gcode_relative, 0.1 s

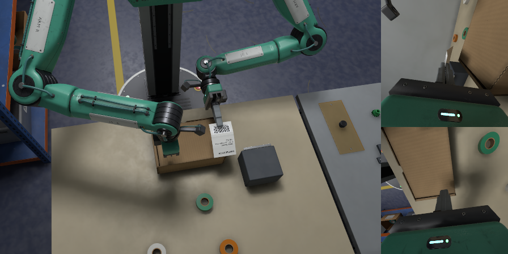R 540 -69 914, -1 1 -100, 100 0 -1, 0. L 483 110 923, 99 1 -15, -15 -1 -99, 0. Base. Camera 933 -131 1860, -43 14 -89, 19 98 6

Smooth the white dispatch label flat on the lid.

T2 G91 G1 X-8.0 Y-20.4 Z-0.8 A0.0 B0.0 C0.0 S0.1
